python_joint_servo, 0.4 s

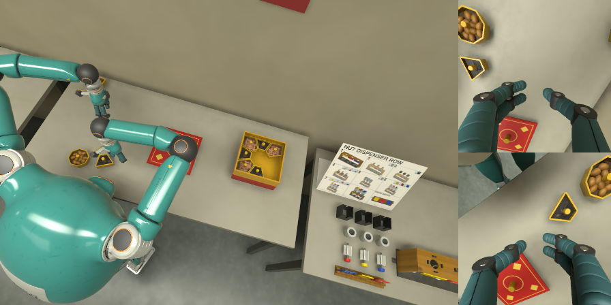R joints 122 29 -79 113 104 -82 31, 308 66 130, -1 -1 -100, 22 97 -1, 26, tips 0 -22 146, 12 21 147, -12 21 146. L joints 124 79 -98 113 -71 79 84, 450 237 155, 0 -1 -100, 88 48 0, 26, tips 0 22 146, 12 -21 146, -12 -21 147. Torso joints 440. Base. Camera 56 -440 1208, 44 10 -89, 48 -87 14
right.servo_j([2.134, 0.515, -1.385, 1.967, 1.819, -1.429, 0.544])
right.gripper.move(0.026)
right.move_thumb(0.000, -0.022, 0.146)
right.move_index(0.012, 0.021, 0.147)
right.move_middle(-0.012, 0.021, 0.146)
left.servo_j([2.170, 1.385, -1.716, 1.967, -1.237, 1.380, 1.464])
left.gripper.move(0.026)
left.move_thumb(0.000, 0.022, 0.146)
left.move_index(0.012, -0.021, 0.146)
left.move_middle(-0.012, -0.021, 0.147)
torso.move(0.440)
base.move(0.000, 0.000, 0.000)

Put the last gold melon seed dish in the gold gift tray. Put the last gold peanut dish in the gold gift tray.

right.servo_j([2.095, 0.249, -1.436, 1.758, 1.714, -1.385, 0.367])
right.move_thumb(0.000, -0.021, 0.146)
left.servo_j([2.105, 1.425, -1.719, 1.737, -1.253, 1.422, 1.267])
left.move_thumb(0.000, 0.023, 0.146)
left.move_middle(-0.012, -0.021, 0.146)
